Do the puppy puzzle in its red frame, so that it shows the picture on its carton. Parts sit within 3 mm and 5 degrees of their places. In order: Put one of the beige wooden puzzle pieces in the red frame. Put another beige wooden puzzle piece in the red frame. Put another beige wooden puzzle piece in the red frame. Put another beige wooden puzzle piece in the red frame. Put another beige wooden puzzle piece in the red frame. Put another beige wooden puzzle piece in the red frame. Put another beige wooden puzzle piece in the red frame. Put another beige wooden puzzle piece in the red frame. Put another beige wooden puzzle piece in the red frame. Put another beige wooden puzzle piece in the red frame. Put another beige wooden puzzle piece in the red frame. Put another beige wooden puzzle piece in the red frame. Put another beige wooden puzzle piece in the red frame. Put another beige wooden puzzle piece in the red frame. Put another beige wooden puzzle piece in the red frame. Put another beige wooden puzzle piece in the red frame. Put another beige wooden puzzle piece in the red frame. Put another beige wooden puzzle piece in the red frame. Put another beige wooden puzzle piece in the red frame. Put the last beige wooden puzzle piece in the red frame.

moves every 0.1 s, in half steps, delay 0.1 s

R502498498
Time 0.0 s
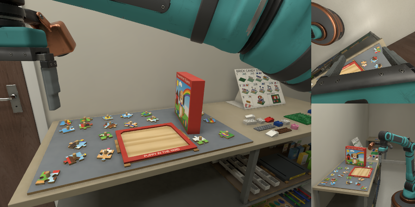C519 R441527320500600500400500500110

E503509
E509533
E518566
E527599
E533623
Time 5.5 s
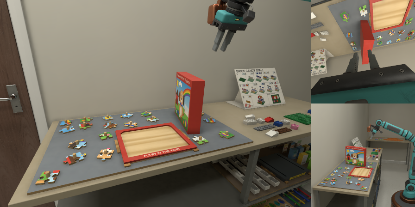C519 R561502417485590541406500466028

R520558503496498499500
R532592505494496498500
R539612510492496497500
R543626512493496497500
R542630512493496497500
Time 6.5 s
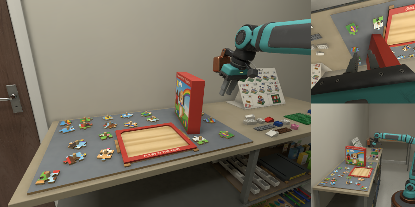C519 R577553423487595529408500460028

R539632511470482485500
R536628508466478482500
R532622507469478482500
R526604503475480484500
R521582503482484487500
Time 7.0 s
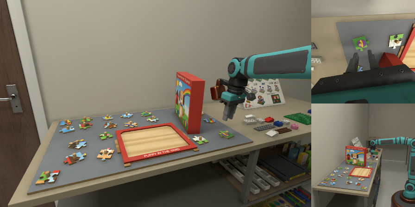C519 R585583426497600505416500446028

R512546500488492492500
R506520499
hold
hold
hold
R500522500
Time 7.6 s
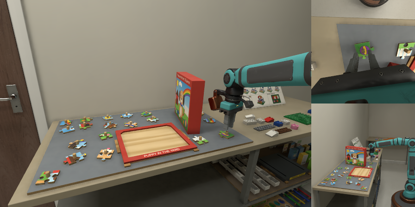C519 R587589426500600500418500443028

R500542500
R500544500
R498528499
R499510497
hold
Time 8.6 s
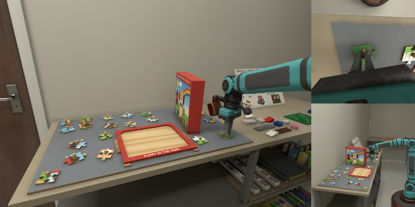C519 R586596426500600500418500443011

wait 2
R497474498
R494452491
R496436461502504501500
R500440424500506500500
R490458388500508500500
R471478372500510500500
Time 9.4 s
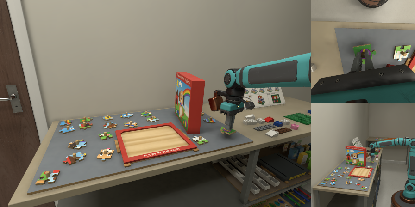C519 R586586418500600500417500445011

R436494379500510500500
R406498398
R379500426500498500500
R364500451499492502500
R354498475499490502500
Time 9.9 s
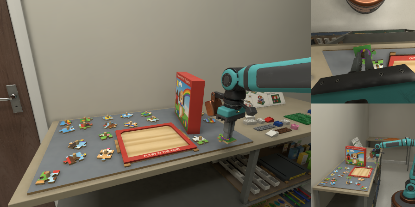C519 R567585395501600501415501448011

R353498497
R363498528499506502500
R379502552499520502500
R405508562499530502500
R431518557501530503500
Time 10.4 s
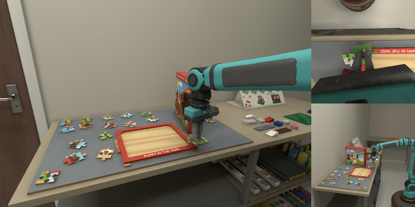C519 R537585398501600500413501451011

R460532533502520501500
R482540514
R496530500
R501514498
hold
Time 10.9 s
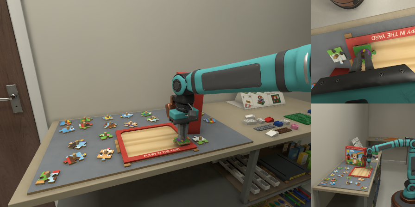C519 R529592404500600500408500461011

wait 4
R503498499
hold
hold
R502498501
R500502500
R500508500
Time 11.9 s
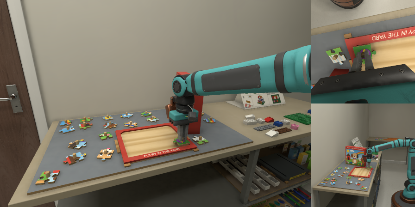C519 R529593405500600500408500461011

R501514498
R503512499499500502500
hold
hold
hold
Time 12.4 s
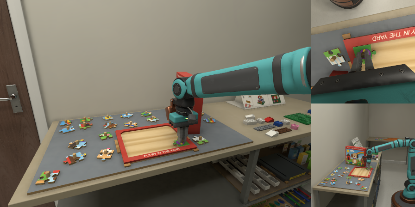C519 R529595405500600500408500461011

R501498498500500500518
hold
hold
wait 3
R504474500
R508454497504502502500
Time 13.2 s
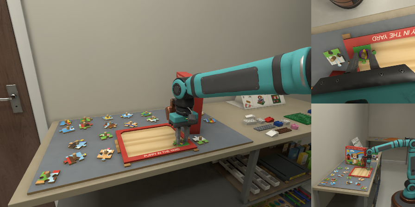C519 R529595405500600500408500461029

R515452480518504508500
R525468467536508513500
R549482475553518517500
R570490502561526520500
R581494535560532517500
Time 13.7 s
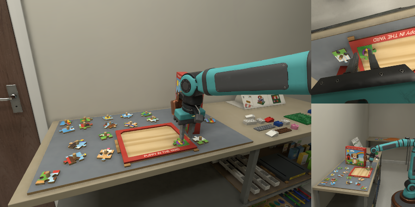C519 R535588401493597524405501469029

R579496557557532513500
R568496564548528508500
R554496557540522506500
R533498535524514504500
R516498516512506501500
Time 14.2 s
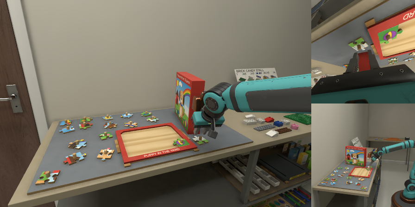C519 R551587413494580559401500490029

hold
hold
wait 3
R500498498
R498498498
hold
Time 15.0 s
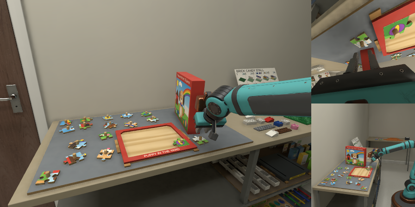C519 R552587414494579561400500491029

hold
hold
R500522498
R500544498
R500546498
R500528498
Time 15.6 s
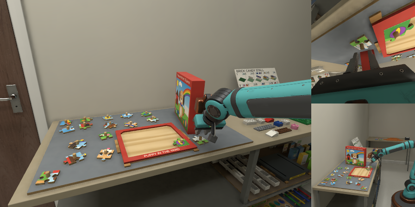C519 R551593414494579561400500491029

R500510498
hold
hold
R502498498500500500472
hold
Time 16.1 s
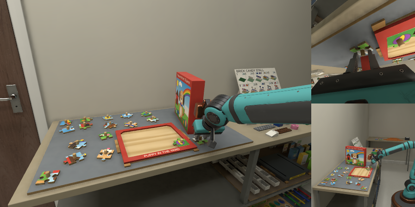C519 R551595414494579561400500491029

hold
hold
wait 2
R496474500
R486452499
R459436490500502500500
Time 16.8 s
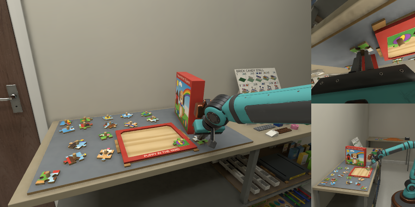C519 R551593414494579561400500491010

R429440484500504500500
R399460489500508500500
R387482505500512500500
R402504526500514500500
R430516537500514500500
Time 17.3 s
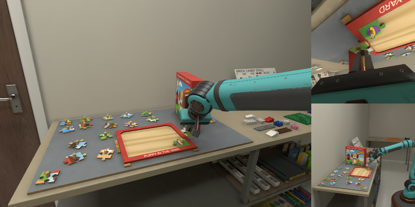C519 R532584414499579562400500497010

R464532527
R484540512
R498530500
R502514498
hold
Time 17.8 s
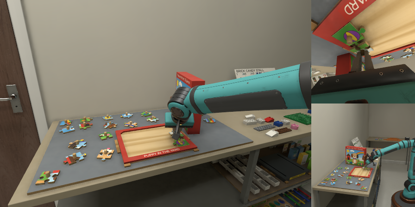C519 R525591418502579561400500502010

hold
hold
R500500500
R500502500
R500510498
R502514498
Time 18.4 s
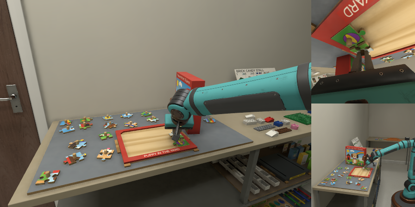C519 R525592418501579561400500502010

hold
hold
hold
R502498498500502500518
hold
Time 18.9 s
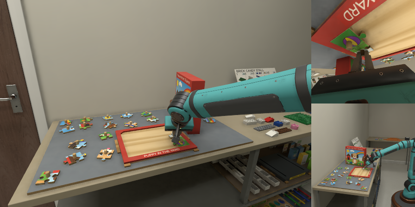C519 R525594418502579562400500502017

hold
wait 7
R506474500
R512454498502502502500
R537454477504516502500
R566472450508534500500
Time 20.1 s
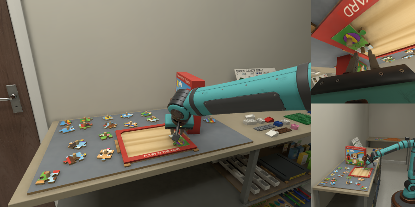C519 R526589418502578562400500504029

R599490434502554500500
R621494433492566503500
R635500451473572510500
R636500473458572520500
R622502497448564530500
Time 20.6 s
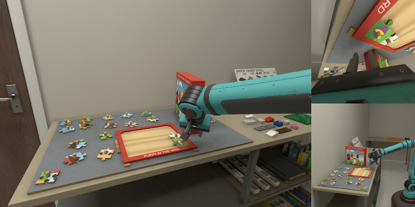C519 R550587406525583550412499547029

R604500514448556538500
R590498527452552543500
R586498539458554546500
R582498550464556546500
R576498571474568543500
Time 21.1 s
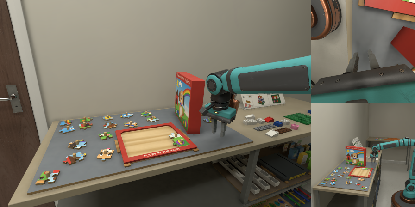C519 R573588411507600506441499581029

R570496591482582538500
R555498613493592523500
R535498626498596506500
R512498634498594487500
R495498636497588478500
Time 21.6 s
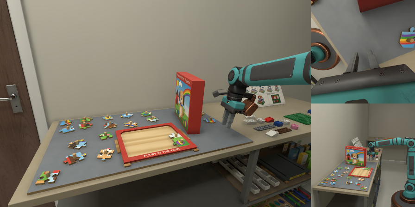C519 R585588435487599500505501600029

R484500629493578473500
R480500617490568472500
R479502597489556474500
R480504577490544481500
R485504546494526487500
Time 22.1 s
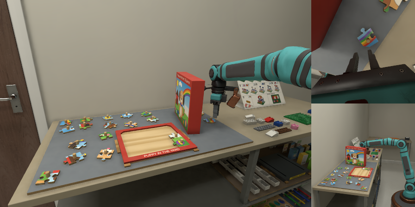C519 R582588462506600495558500581029

hold
hold
hold
hold
R502498499
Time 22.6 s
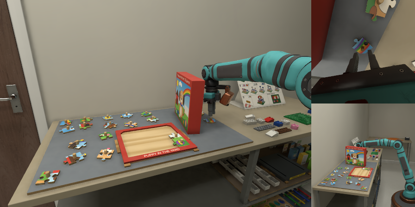C519 R580589467510599492564500577029

hold
R502508499
R502530499
R500544500
R502536499
R500520497
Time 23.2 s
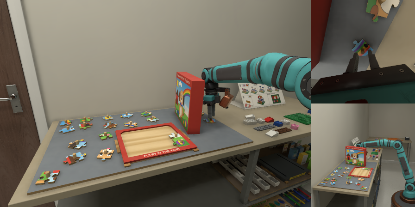C519 R580594467510599492564500577029

hold
hold
hold
R502498499498500501472
hold
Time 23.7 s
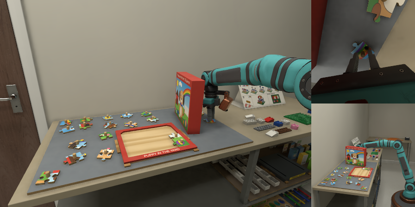C519 R580596467510599492564500577027

hold
hold
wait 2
R497474497
R495450491
R503426469502502499500
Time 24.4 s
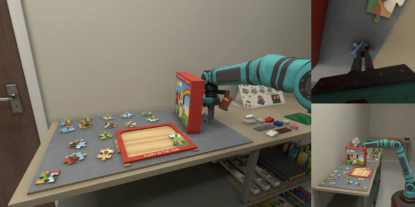C519 R580593466509599492564500577011

R515418440500504500500
R522406414500506500500
R522400400
R514398395500500500500
R505400391500494500500
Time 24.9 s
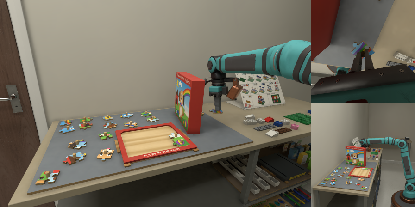C519 R583572448509599492566500575011

R490404389500486500500
R476410386500478500500
R455418389500466500500
R436428393498456501500
R413444400498444501500
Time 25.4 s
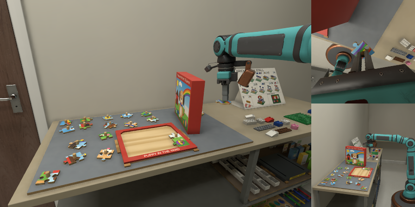C519 R576553423511599495550499587011

R399458408498436501500
R384472419498426501500
R375484428498420501500
R366498442500412500500
R362510452500408502500
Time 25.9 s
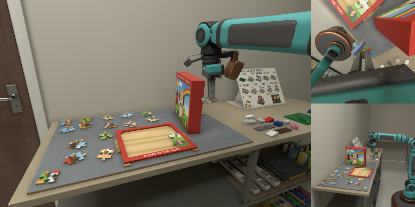C519 R550547406513599501493500600011

R360522468500402502500
R360536485500398502500
R370554514499396502500
R383570540499398502500
R414584571499410502500
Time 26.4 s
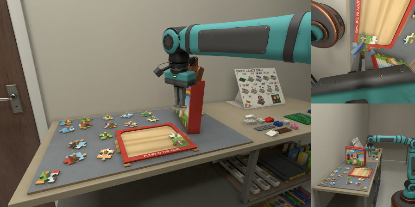C519 R520556404509599509424501565011

R443592593500426503500
R474594609499444503500
R495590614501458502500
R513584613503470501500
R523578608503480501500
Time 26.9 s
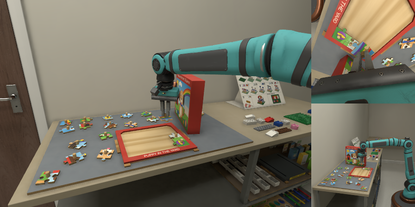C519 R513577427504599511403501526011

R524566593502488501500
R521554573500492502500
R513548542
R506546517
R502532502
